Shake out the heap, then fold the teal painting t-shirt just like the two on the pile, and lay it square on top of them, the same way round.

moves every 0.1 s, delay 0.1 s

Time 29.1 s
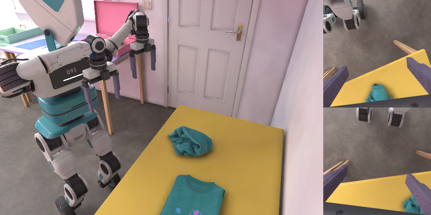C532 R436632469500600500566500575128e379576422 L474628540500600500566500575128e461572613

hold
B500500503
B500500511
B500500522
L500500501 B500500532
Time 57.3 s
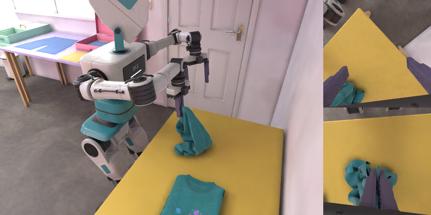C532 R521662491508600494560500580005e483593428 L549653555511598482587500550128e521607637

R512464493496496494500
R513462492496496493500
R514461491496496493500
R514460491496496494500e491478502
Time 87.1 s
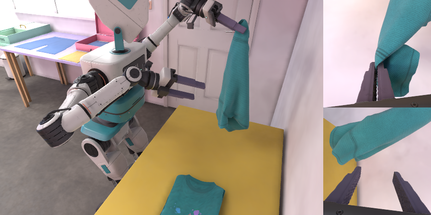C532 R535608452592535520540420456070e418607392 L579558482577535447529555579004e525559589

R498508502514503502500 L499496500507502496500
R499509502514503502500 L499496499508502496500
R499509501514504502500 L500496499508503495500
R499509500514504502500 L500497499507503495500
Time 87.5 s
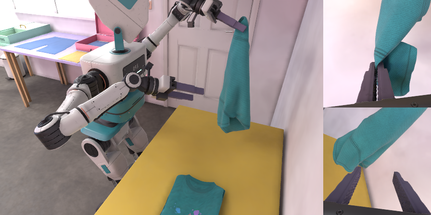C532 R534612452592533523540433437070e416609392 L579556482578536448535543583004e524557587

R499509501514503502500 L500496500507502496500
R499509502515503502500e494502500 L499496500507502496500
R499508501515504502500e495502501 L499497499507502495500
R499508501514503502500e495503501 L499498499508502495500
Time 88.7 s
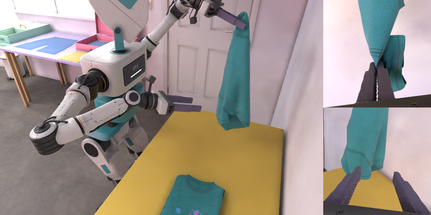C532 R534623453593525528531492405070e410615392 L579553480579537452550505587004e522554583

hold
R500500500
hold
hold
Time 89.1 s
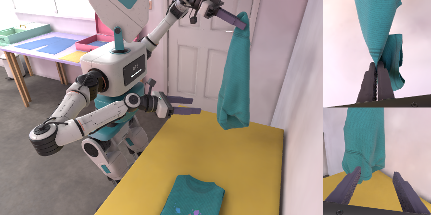C532 R534624453593524528529500404070e409616392 L579553480580537453551501586004e521554583

hold
hold
hold
hold
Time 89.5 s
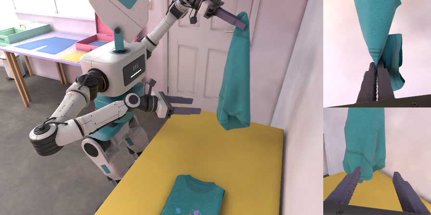C532 R533625453593524528529499404070e409616392 L579553480580537453551501586004e521554583

hold
hold
hold
hold
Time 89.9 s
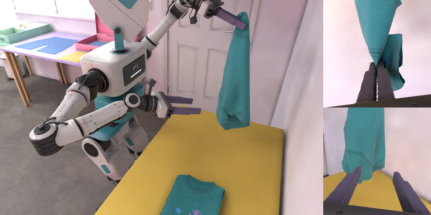C532 R534624453593524528529499404070e409616392 L579553480580537453551501586004e521554583

hold
L499501502496496504500
L498502503491493507500
L498502502489492508500
L498502502489491509500
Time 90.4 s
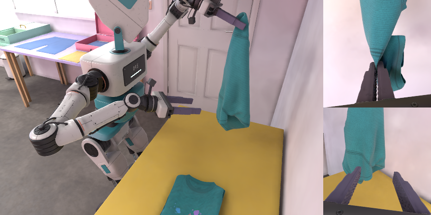C532 R533624453593524528529499404070e409616392 L578554481581539455544512589004e521554582

L498503502489491509500
L497503503489491509500
L498502504489491509500
L498502503489491509500
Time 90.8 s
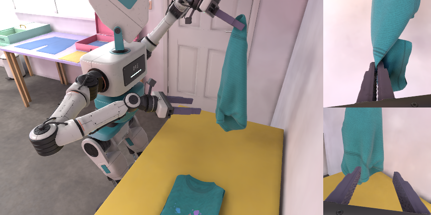C532 R534624453593524528529499404070e409616392 L577555482581542459528532590004e521553580

L498503502489492509500e496497498
L498503502489491508500
L497502503489491508500
L497502503489491509500
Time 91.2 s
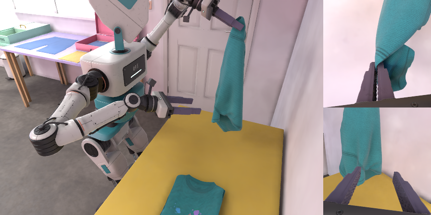C532 R533624453593524528529499404070e409616392 L576556483581546463511550586004e519552579

L498503503489492509500
L498503502489492509500
L498503503489491509500
L497503502489491509500
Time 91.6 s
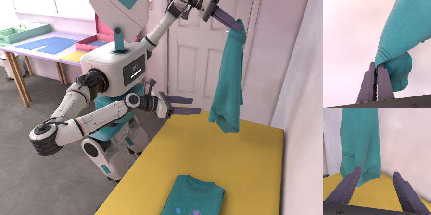C532 R534624453593524528529499404070e409616392 L575557485579551465492565576004e519552578

L497503502489491509500
L498502502489491508500
L497502502489491508500
L497503502489492509500
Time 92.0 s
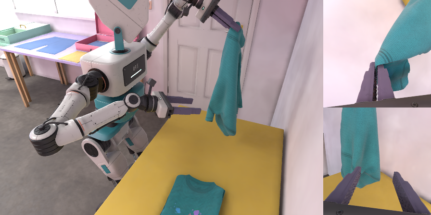C532 R534624453593524528529499404070e409616392 L574558485577555467473574561004e519552577

L497503502489492509500
L498502503489491509500
L498502502489491509500
L497502502489492508500
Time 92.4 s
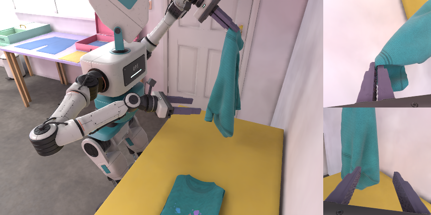C532 R534624453593524528529499404070e409616392 L573560486573560467455578543004e520552576

L498501501493495505500
hold
hold
hold
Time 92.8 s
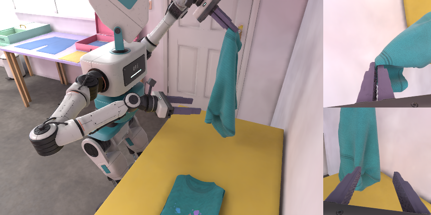C532 R534624453593524528529499404070e409616392 L572560487571561466448579533004e520553577

hold
hold
hold
hold
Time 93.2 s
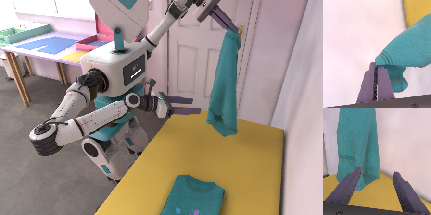C532 R533624453593524528529499404070e409616392 L572560487571561466448579534004e520553577

hold
hold
hold
hold
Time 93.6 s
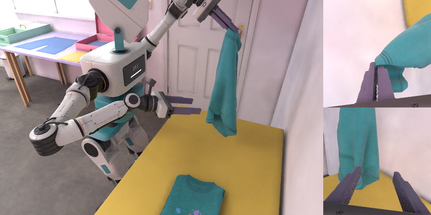C532 R534624453593524528529499404070e409616392 L572560487571561466448579534004e520553577

hold
hold
hold
hold
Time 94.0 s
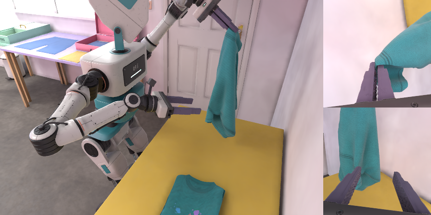C532 R534624453593524528529499404070e409616392 L572560487571561466448579534004e520553577

hold
hold
hold
hold
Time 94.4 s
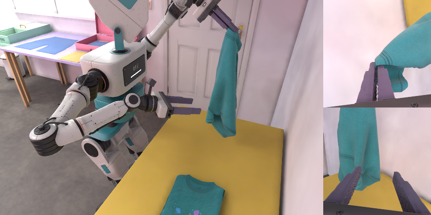C532 R534624453593524528529499404070e409616392 L572560487571561466448579534004e520553577

hold
hold
hold
L497501505499496504500
L494503509497492507500
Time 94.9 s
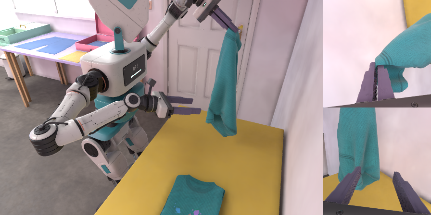C532 R534624453593524528529499404070e409616392 L572560487571561466448579534004e520553577

L493502509497491509500
L493502509497491509500
L492502509497490509500
L492503509497490509500
